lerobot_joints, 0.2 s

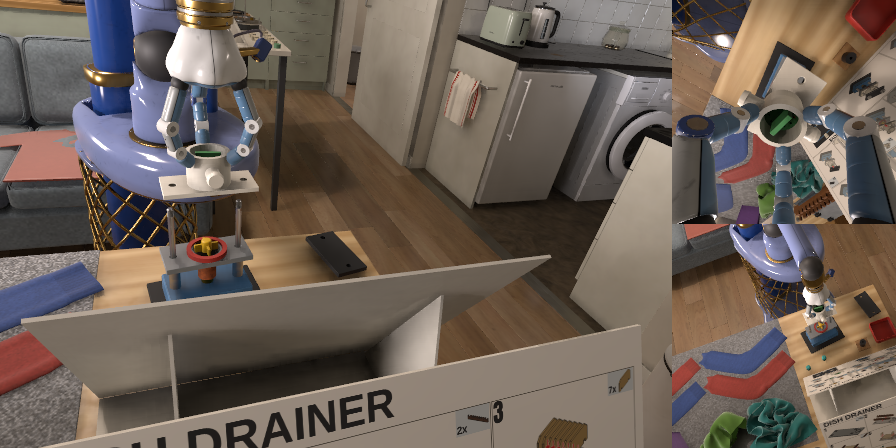R joints 23 15 8 96 -2 69 2, 480 -124 1044, 0 0 -100, 96 -29 0, 50, tips 0 -37 146, 27 15 146, -27 15 146. Torso joints 503. Base. Camera 980 -381 1285, -61 61 -52, 65 75 12
{"j1.pos": 23.3, "j2.pos": 15.3, "j3.pos": 8.2, "j4.pos": 96.2, "j5.pos": -2.1, "j6.pos": 68.7, "j7.pos": 2.1, "grip.pos": 35, "thumb_x.pos": 0.0, "thumb_y.pos": -37.4, "thumb_z.pos": 145.9, "index_x.pos": 26.8, "index_y.pos": 15.2, "index_z.pos": 145.9, "middle_x.pos": -27.3, "middle_y.pos": 15.2, "middle_z.pos": 146.0, "t1.pos": 503.5, "forward.pos": 0.0, "left.pos": 0.0, "turn_left.pos": 0.0}

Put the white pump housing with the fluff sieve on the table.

{"j1.pos": 18.4, "j2.pos": 13.3, "j3.pos": 7.0, "j4.pos": 92.9, "j5.pos": -1.1, "j6.pos": 74.1, "j7.pos": 23.5, "grip.pos": 25, "thumb_x.pos": 0.0, "thumb_y.pos": -28.8, "thumb_z.pos": 143.6, "index_x.pos": 14.0, "index_y.pos": 7.7, "index_z.pos": 140.7, "middle_x.pos": -14.8, "middle_y.pos": 8.5, "middle_z.pos": 141.6, "t1.pos": 503.4, "forward.pos": 0.2, "left.pos": 0.1, "turn_left.pos": 0.0}
